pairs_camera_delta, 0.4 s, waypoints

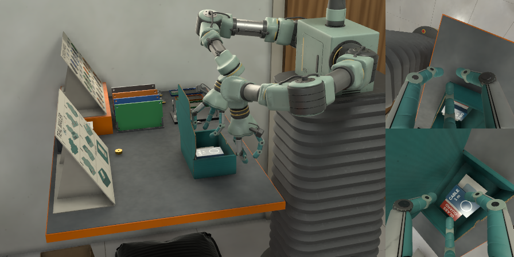R 41 0 1867, -39 88 29, 87 24 43, 64, tips 0 -38 147, 35 21 147, -35 21 147. L 179 88 1694, 20 87 44, -46 49 -74, 30, tips 0 23 146, 20 -11 147, -20 -11 147. Base. Camera 887, -3 -91 -40

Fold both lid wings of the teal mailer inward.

R: position x=-30 y=-95 z=+12 rotation rx=+10.1 ry=-33.2 rz=-16.6 grip=-31 thumb thumb_x=+0 thumb_y=+13 thumb_z=+0 index index_x=-15 index_y=-9 index_z=+0 middle middle_x=+15 middle_y=-9 middle_z=+0 | L: position x=-42 y=-34 z=-6 rotation rx=+13.1 ry=+44.8 rz=+28.4 grip=+1 thumb thumb_x=+0 thumb_y=+1 thumb_z=+0 index index_x=+0 index_y=+0 index_z=+0 middle middle_x=+0 middle_y=+0 middle_z=+0 | base forward=+0 left=+0 turn_left=+0.0
